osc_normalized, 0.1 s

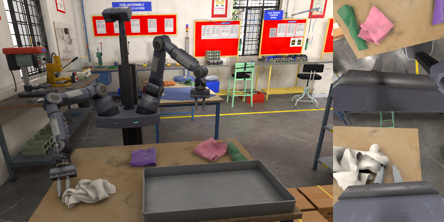R 742 -244 17, 75 16 -64, 21 -98 0, 22. L 351 466 258, 0 0 -100, -34 -94 0, 30. Base. Camera 1581 164 665, -95 7 -32, 9 100 -3

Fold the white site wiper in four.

[0.017, 0.003, -0.001, 0.000, 0.000, 0.000, 0.61, 0.000, 0.000, 0.000, 0.000, 0.000, 0.000, 0.46, 0.000, 0.000, 0.000]
